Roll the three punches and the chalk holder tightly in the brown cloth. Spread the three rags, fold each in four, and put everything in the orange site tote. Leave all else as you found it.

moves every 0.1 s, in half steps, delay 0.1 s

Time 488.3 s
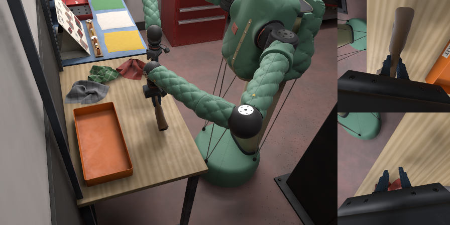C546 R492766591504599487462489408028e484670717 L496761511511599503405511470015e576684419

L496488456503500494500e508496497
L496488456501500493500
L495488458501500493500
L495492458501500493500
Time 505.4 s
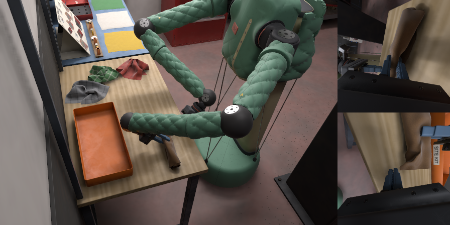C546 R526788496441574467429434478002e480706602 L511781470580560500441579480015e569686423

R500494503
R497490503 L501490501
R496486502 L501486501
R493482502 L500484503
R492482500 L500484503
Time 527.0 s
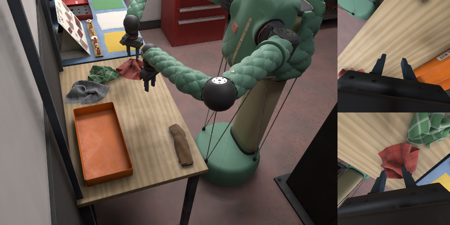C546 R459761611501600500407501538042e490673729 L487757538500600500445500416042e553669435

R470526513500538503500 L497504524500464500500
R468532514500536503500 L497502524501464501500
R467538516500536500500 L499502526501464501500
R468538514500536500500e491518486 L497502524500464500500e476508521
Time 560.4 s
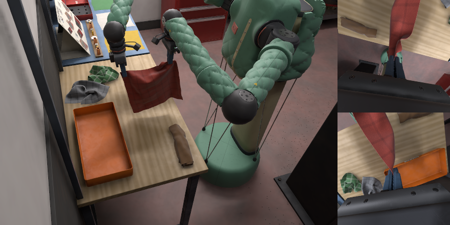C546 R459718516513599494519492402002e473647644 L511711533500600500466500594003e569670424

R514464499508484521500e515462468 L515502498500506500500
R510472501505488515500 L511502499
R507480501502492510500 L509500502500504500500
R503488503502496504500
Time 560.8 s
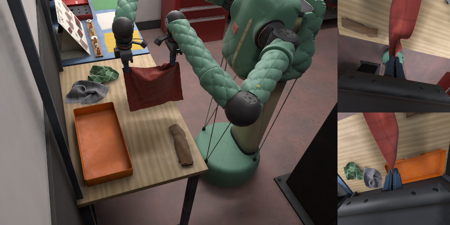C546 R461712515501600500529500404002e476638640 L513712532500600500469500595003e571671422

hold
hold
R503498503
hold
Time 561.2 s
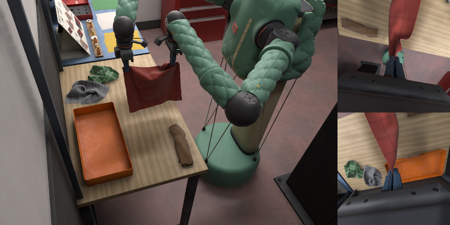C546 R461712515500600500530500405002e476637640 L513712532500600500470500595003e571671422

hold
hold
hold
hold
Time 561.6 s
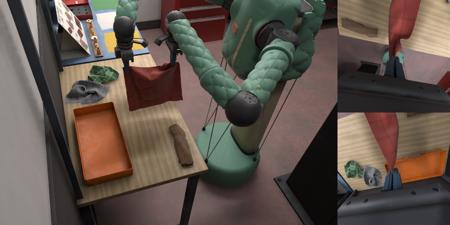C546 R461712515499600500530501405002e476637640 L514712532500600500470500595003e571671422

hold
R502496504 L500496506
R502496507 L500496508
hold
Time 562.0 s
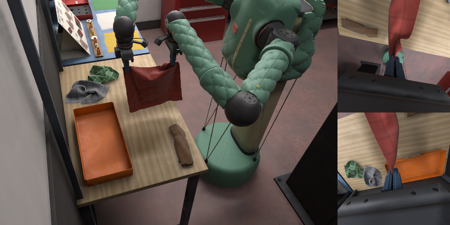C546 R461712515500600500530501405002e476637640 L513712532500600500470500595003e571671422

hold
hold
hold
hold
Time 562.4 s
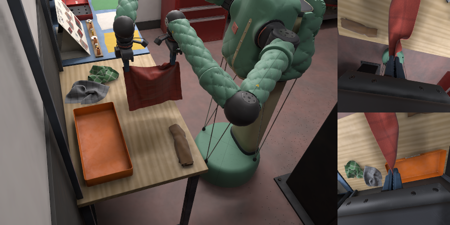C546 R461711516500600500530500405002e476637640 L513712532500600500470500595003e571671422

hold
hold
hold
hold
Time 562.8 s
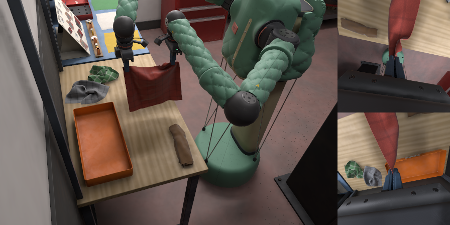C546 R461712516500600500530500405002e476637640 L513712532500600500470500595003e571671422

hold
hold
hold
hold
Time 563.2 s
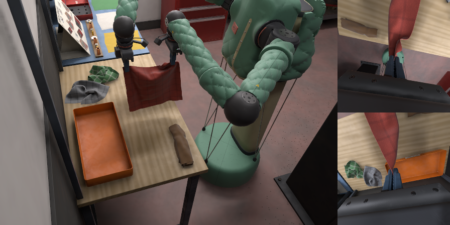C546 R461712516500600500530500405002e476637640 L513712532500600500470500595003e571671422

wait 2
R501498501 L501498501
R500498497 L503500497500502500500
R500500492 L504500493500506500500
R499502483 L504502487500510500500
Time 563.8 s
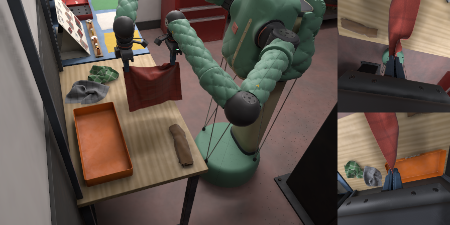C546 R461712515500600500530500405002e476637640 L513712532500600500470500595003e571671422

R497504479 L505504483500512500500
R497504479 L506504478500514500500
R499504477 L506504478500514500500
R499502477 L505504480499514501500
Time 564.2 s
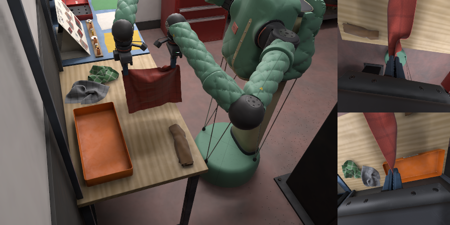C546 R460713511500600501530501405002e476638635 L514713528500600500478500598003e575673420

R497504479 L505504480499514501500
R496504478 L505502480500514500500
R497504479 L505502483500514500500e521508489
R499502480 L505502483500512500500e519508490
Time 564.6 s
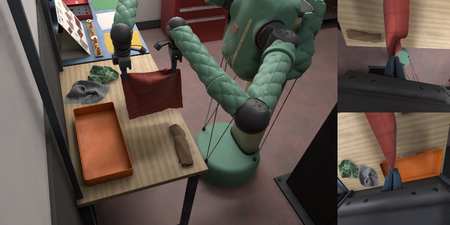C546 R459715505500600500530501405002e477640630 L515715523500600500488500599003e580675417

R499500489 L504502490500508500500e512506495
R500498494e500514476 L503500497e507508498
Re499510483 L501496501
R501494501
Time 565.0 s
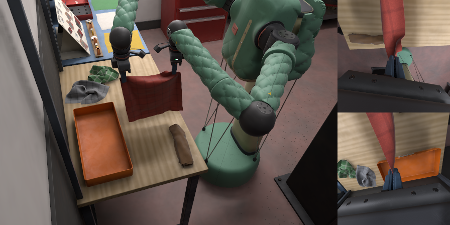C546 R459716502500600501530501405002e477642627 L515716520500600500495500600003e583675416

hold
hold
hold
hold
